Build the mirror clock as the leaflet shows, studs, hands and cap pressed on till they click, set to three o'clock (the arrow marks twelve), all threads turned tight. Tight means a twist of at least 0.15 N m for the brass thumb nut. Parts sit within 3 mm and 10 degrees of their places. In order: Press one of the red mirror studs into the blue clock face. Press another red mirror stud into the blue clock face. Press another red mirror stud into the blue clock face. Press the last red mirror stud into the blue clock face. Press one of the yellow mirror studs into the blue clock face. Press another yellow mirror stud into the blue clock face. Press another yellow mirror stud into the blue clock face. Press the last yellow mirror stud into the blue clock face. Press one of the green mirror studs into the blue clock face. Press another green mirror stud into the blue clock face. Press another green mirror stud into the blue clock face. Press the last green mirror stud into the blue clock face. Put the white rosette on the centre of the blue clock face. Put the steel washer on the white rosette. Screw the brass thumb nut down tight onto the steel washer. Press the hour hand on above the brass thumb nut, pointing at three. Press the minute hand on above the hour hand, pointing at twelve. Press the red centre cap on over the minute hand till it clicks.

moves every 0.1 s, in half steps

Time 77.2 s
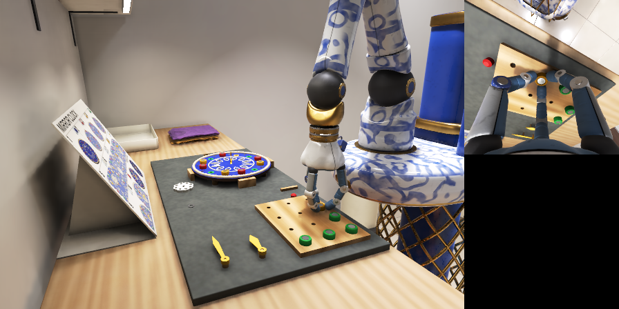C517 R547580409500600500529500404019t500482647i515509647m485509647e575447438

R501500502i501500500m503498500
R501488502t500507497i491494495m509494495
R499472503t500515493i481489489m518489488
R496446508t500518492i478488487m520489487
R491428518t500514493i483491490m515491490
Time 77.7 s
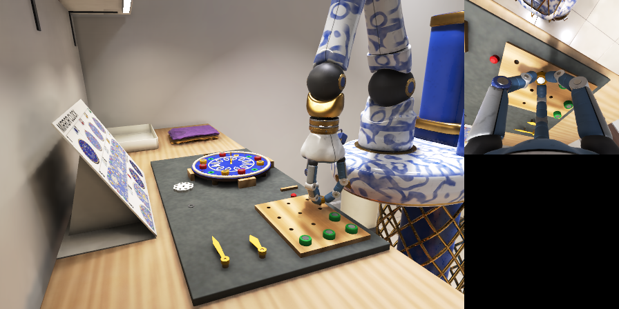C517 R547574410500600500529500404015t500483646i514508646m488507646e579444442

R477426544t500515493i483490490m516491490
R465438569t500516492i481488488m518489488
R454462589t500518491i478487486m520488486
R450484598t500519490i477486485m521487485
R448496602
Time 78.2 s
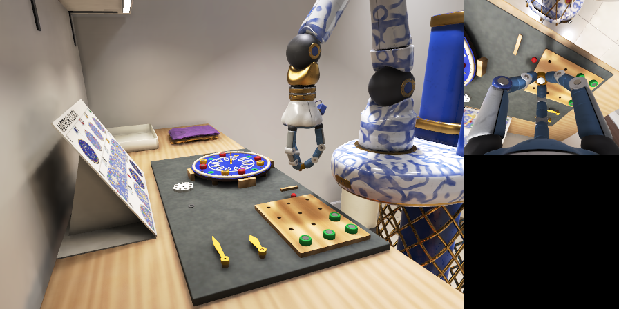C517 R537561428500600499529499404015t500483646i513508646m488508646e587440454

R448500602503502501500
R448502602
R450502601
R449500604
R449500604
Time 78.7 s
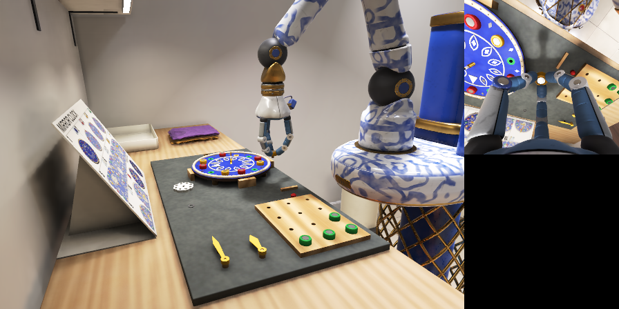C517 R524561454501600499528499404015t500483646i513508646m488507646e581441460

R448502602
R448502602e458516516
R449502604e456518520
R450500601
R450502601
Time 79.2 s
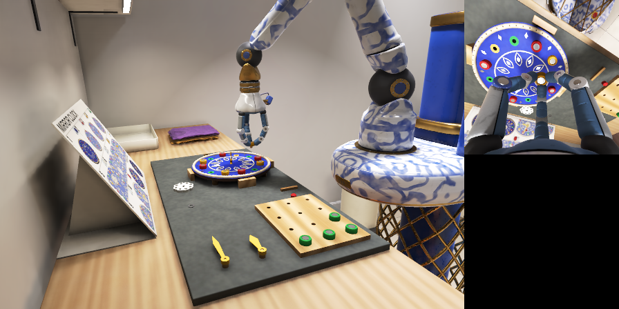C517 R511561481501600499528499404015t500483646i513508646m488507646e570445466

R450506598
R456518589
R462528576
R476532547
R489532519i478486485m520487487
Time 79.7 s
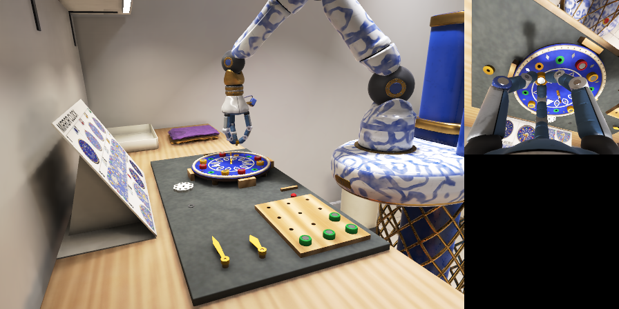C517 R500566502501600499528499404015t500483646i513508646m488507646e558453475

R498520504
hold
R502500499501500502500
hold
hold
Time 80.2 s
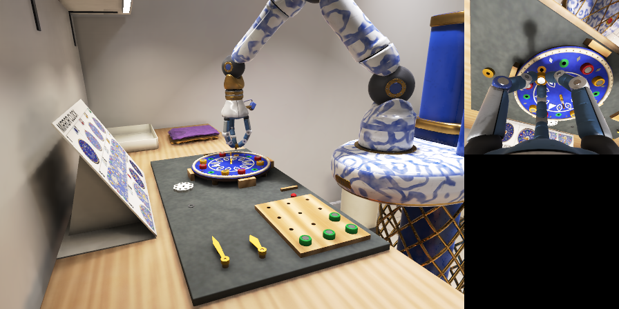C517 R500569503500600500528500404015t500483646i513508646m488507646e557454476

R500508500t500524486i473483480m525485481
R502516499t500534475i462477462m537478464
R501520497t500538469i458475453m541476455
R500520500
R500518500i458474453m541475455
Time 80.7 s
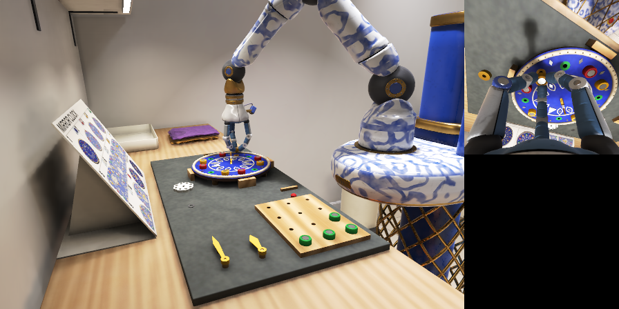C517 R500572503500600500528500404013t500485645i512509645m488508646e555456476

R500516500t500536472
R500514500
R500516500
R500518500
R502518499t500535474i460474456m539475459
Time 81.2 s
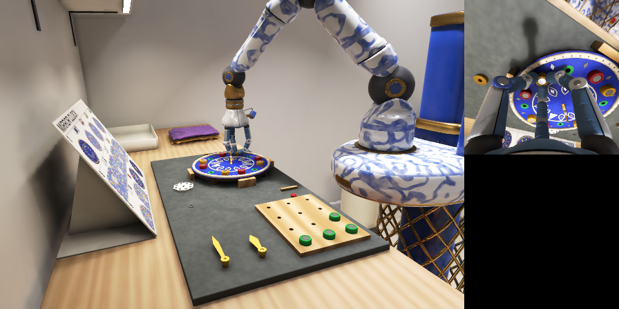C517 R500576503500600500528500404013t500486644i512509645m488508646e553457477

R502524499m539475458
R499526498t500536472i458474453m541475453
R501526497i458474454m541475454
hold
hold
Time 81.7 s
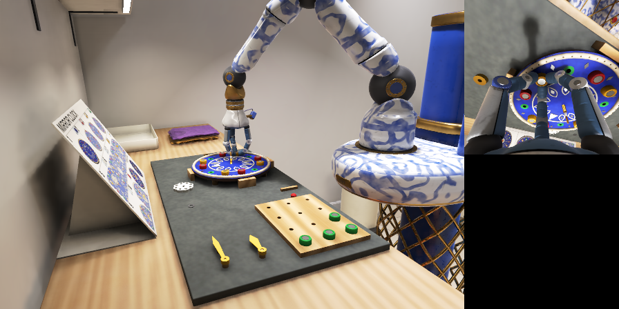C517 R500576503499600500528500404013t500485645i512509645m488508645e553458477

R502512499t500520489i474484482m525485482
R502502499t500501500i499500500m501500500
R500500500t500499500i501500500m500501500
Rt500499500i501500500m500501500
R500500500t500499499i501500499m500500499
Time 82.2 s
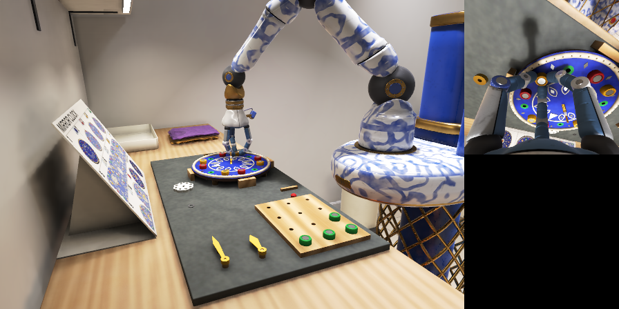C517 R500576503500600500528500404018t500482645i514510646m486509646e553458477

R502496499t500498499i501501499m499501499
R501482497t500494500i505503500m494503500
R501466494t500492501i506503501m492503501
R510448479t500495501i505502501m494502501
R521438459t500499501i503500501m497501501
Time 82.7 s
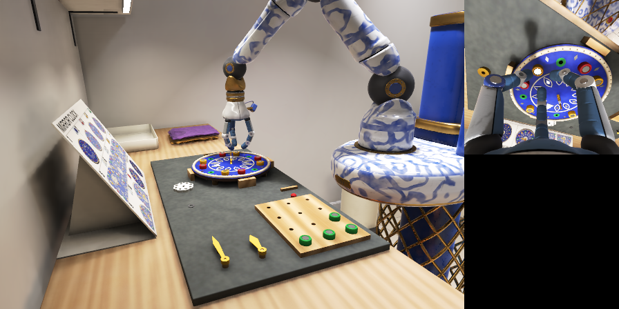C517 R502568500500600500528500404032t500475646i520512646m479512646e557454475

R535450433
R542470412
R545486402
R549494400
R549500400
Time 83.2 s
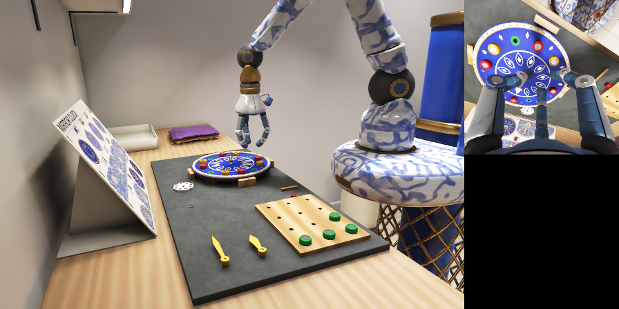C517 R513562476499600501528501404033t500476646i521512646m479512647e571445465

R547502398
R547500398
R550500399
R549500400
R549500400
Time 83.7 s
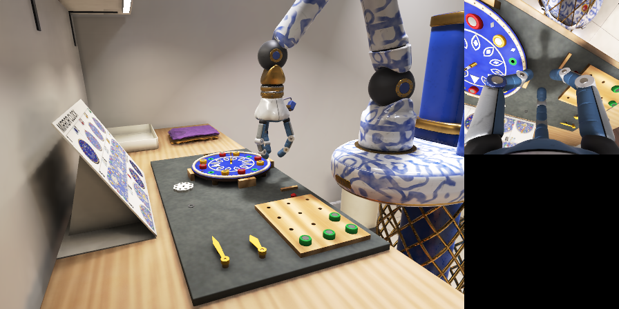C517 R526562450499600501528501404033t500476646i521512646m479512647e581441458

R547500398
R547500398
R547500398
R550500399
R550500399
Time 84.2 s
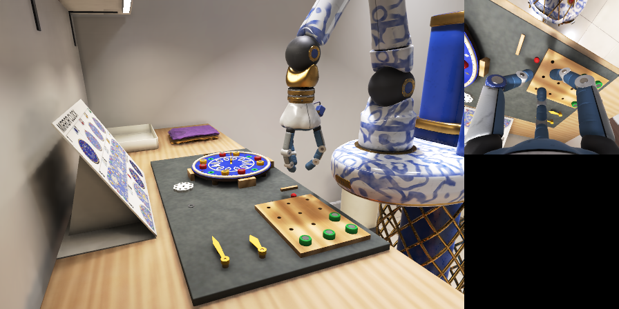C517 R539562423499600501528501404033t500476646i521512646m479512647e586440453

R547500398
R547506398496500498500
R546516404
R539536421e479518447
R528552441
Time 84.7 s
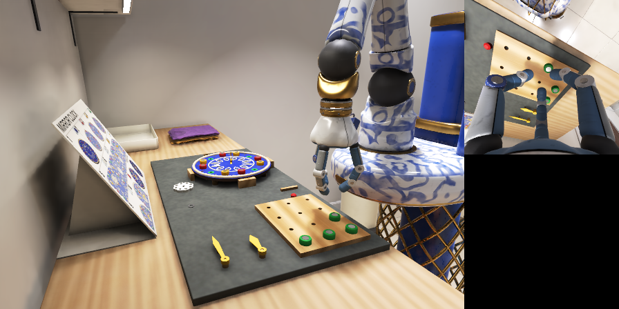C517 R550567400500600501528501404033t500476646i521512646m479512647e584443443

R514552467
R505540489
R500520500
hold
hold
hold
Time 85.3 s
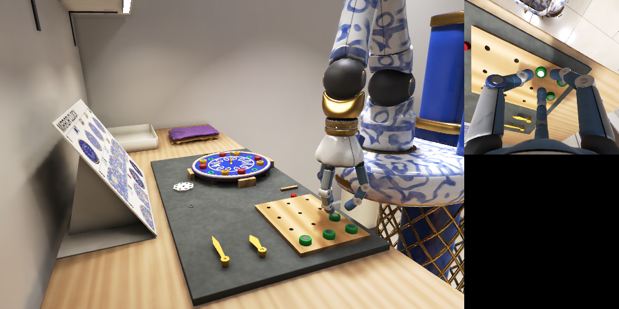C517 R551574397500600500528500404033t500476646i521512646m479512647e580446436

R500510500
R500520500
R498524501
R498522501t500502500i498499500m502498500
R500518500t500504500i496498500m504497500
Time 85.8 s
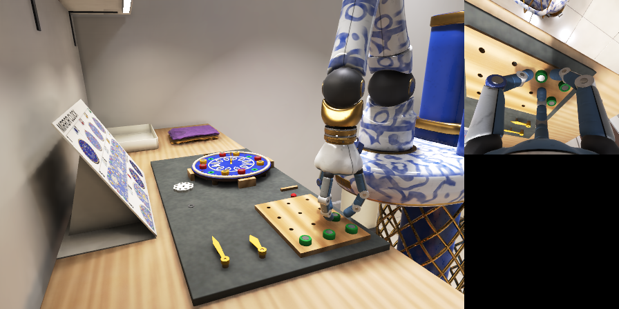C517 R551579397500600500528500404032t500476646i521512646m479512647e577448433

R500512500t500504500m504497500
Rt500504500i496498500m505498500
Rt500504500i496498500m505498500
Rt500504500i496498500m505498500
Rt500504500i496498500m505497500
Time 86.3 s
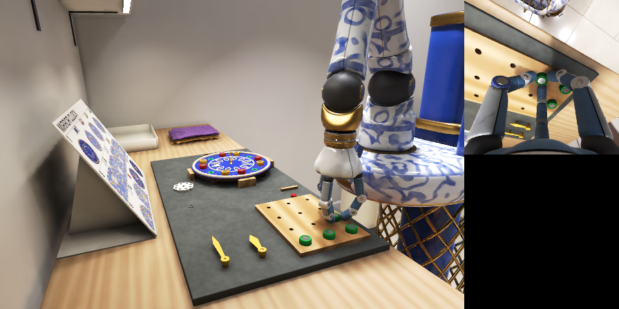C517 R551580397500600500528500404020t500482646i516509647m485509647e576449432

Rt500499500i500499500m505497500
R500500500t500503499i496497498m505496498
R501490502t500511495i486492492m514491491
R499474503t500518491i478488486m521487485
R494450513t500514493i482491490m517490489
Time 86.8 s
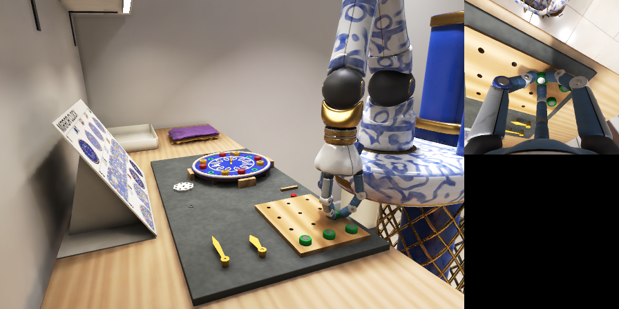C517 R551578397500600500528500404016t500483646i514508646m488508646e578447434

R488436529i483491490m515491490
R477442559t500514493m516490490
R465460584t500516492i480489488m518489488
R460480599502500499500t500518490i478488486m521487486
R458494603t500519490i477487485m522487485
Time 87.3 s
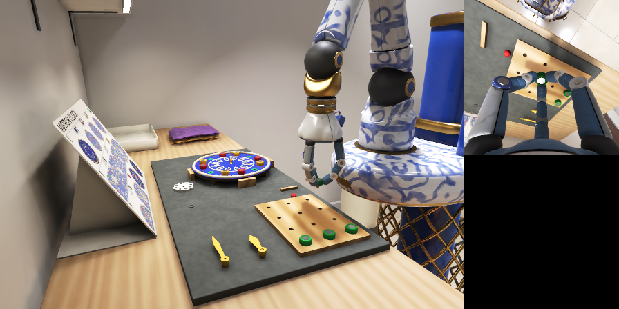C517 R544566414500600499528499404015t500484646i514508646m488508646e585441448

R459500604
R458500605
R458500605
R458500605
R458500605
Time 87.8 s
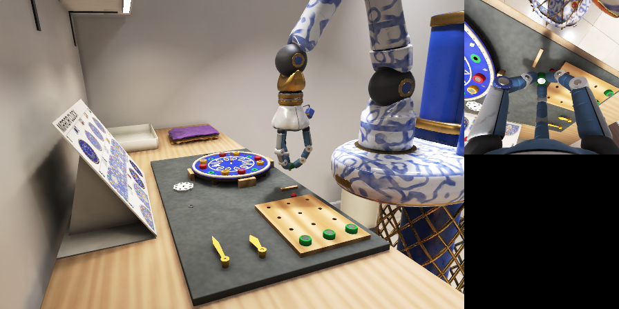C517 R534565441501600499528499404015t500484646i514508646m488508646e583441456

R458500605
R459502604
R456502604504500502500
R458500605
R458500605m521486485
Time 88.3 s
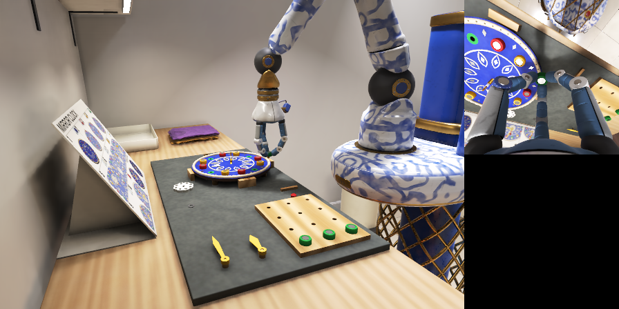C517 R523565468500600500528499404015t500484646i514508646m488508646e577442463

R458500605
R458500603
R463504595
R466508583e463522524
R477512556
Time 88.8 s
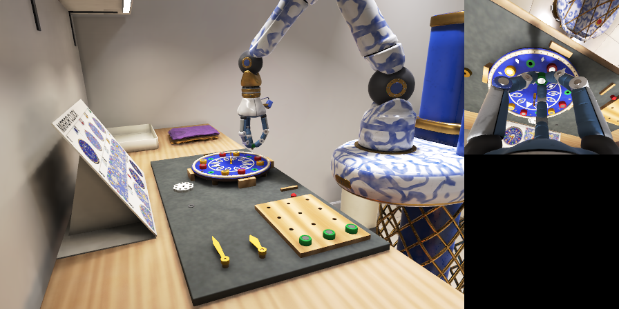C517 R513566494501600499528499404015t500484646i514508646m488508646e567448472

R487516531
R496512512
hold
hold
hold
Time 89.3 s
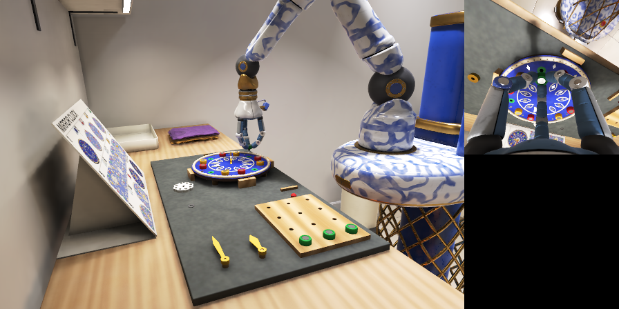C517 R511569498500600500528500404015t500484646i514508646m488508646e564449473

R499508498t500523487i473483480m526483480
R499516498t500533476i462477463m538477463
R499520498t500538470i458475454m541475454
R497520499
R500520500i458475454m541474454
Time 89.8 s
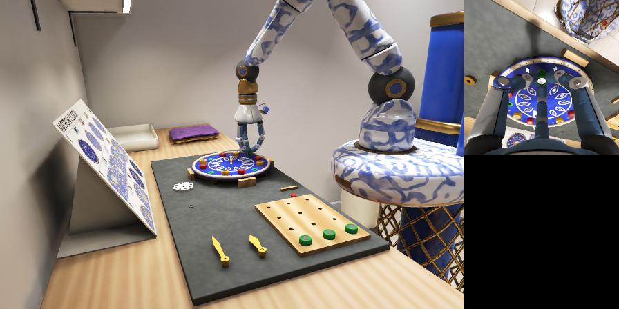C517 R511572498500600500528500404014t500485645i513508646m488508646e562451474

R500516500
R500514500
R500516500
R500518500
R500518500
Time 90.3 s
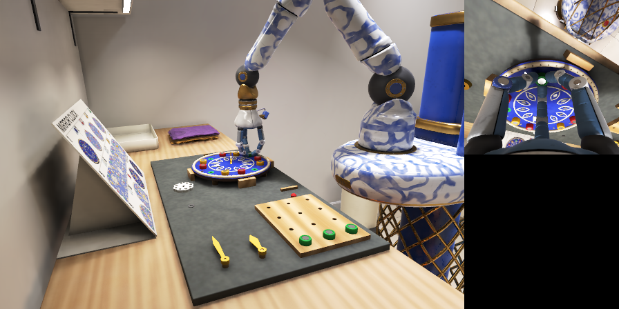C517 R511576498500600500528500404014t500485645i513508645m488508646e559452475

R500524500
R500528500t500536472i458475454m541475453
hold
hold
R500514500t500529480i465479469m535479468
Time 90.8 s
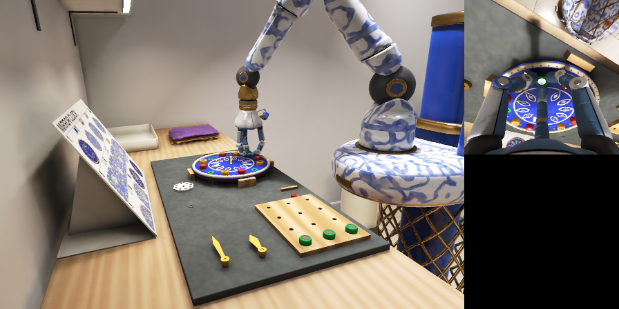C517 R511576498499600500528501404013t500485645i513508645m489508645e559453475

R500502500t500511495i486492493m514491492
R500500500t500499500i500500501m500500501
Rt500499500i500501500m499500500
R500500500t500499499i501501499m499501499
R500498500t500499499i501501499m499501499
R501484497t500496500i504503500m495503500
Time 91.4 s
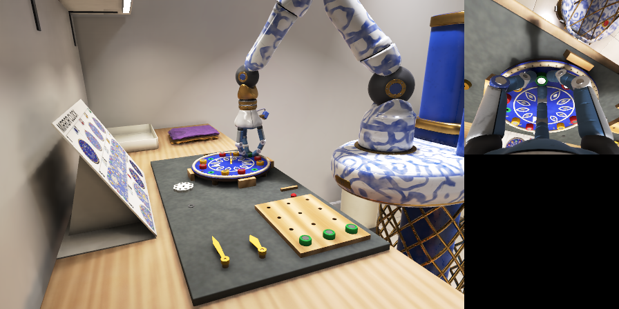C517 R511576498500600500528500404020t500482645i516509645m486509645e560452475

R503468491t500493501i505503501m493503501
R513458469
R524460443t500497501
R532472418
R536486403
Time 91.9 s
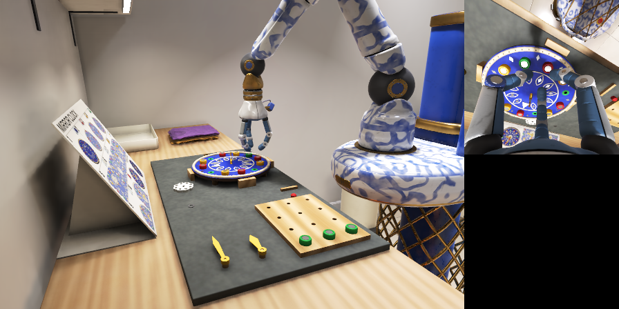C517 R515567486500600501528501404032t500475646i520512646m480512646e569446469

R540494398
R542498397
R542500397
R539500397
R540500398
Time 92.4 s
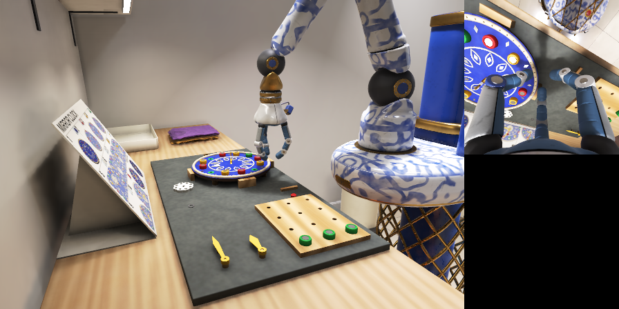C517 R526567460499600501528501404032t500475646i521512646m479512646e579442460

R540500398
R540500398
R540500398
R541500396496500498500
R541500396
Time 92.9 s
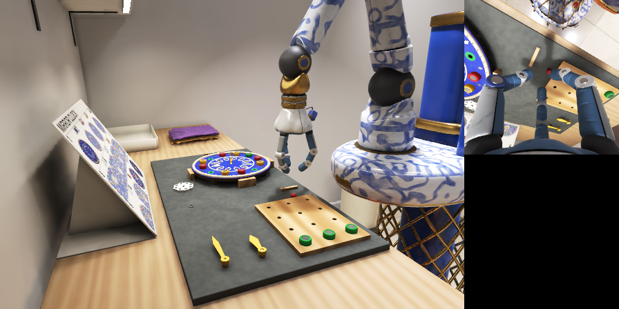C517 R537567433500600501528501404032t500475646i521512646m479512646e584441453

R539500397
R539500397
R541500396
R542500397
R542502397
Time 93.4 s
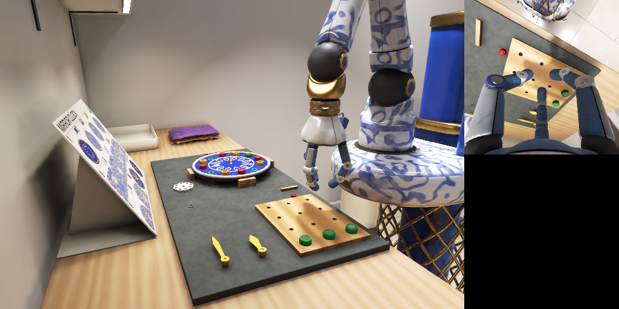C517 R547567406500600501528501404032t500475646i521512646m479512646e584443444

R540506401
R535518412e492518445
R529528428
R518532454
R507530481
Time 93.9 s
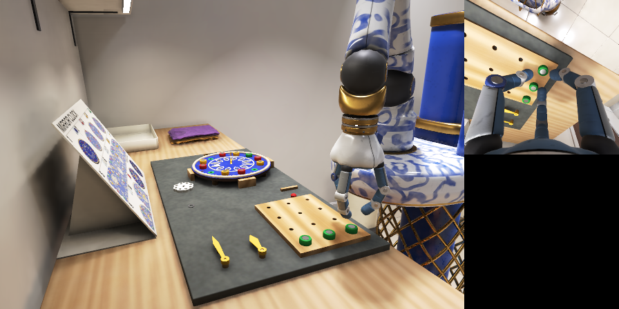C517 R555572385500600501528501404032t500475646i521512646m479512646e581447431

R502518496
hold
R500500500
hold
R498502501
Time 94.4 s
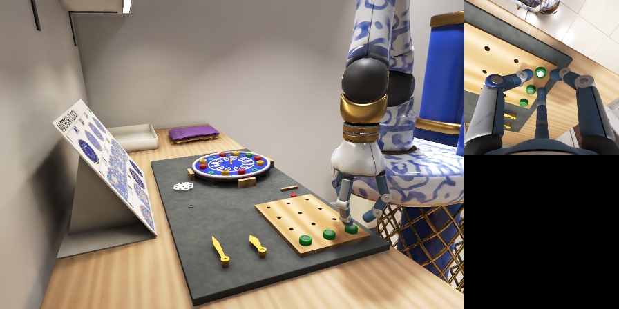C517 R556574384500600500528500404032t500475646i521512646m479512646e580448429

R498510501
R498518501
R497522499
R497522499t500502500i498499500m502498500
R500518500t500504500i496498500m504497500
